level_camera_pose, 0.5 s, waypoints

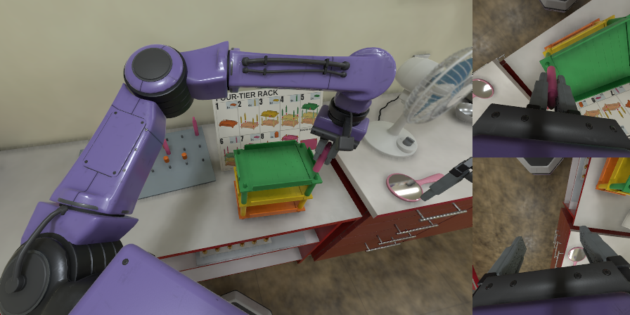R 365 320 133, 0 100 0, -49 0 87, 94. L 213 392 322, -1 100 0, -86 0 50, 17. Base. Head 27 51. Camera 691, 0 78 63, 100 0 0
R591580283500600500451500587094 L553598331499600500414500550017 B500500500 E500500

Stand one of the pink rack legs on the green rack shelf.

L555598330500600500413500550000
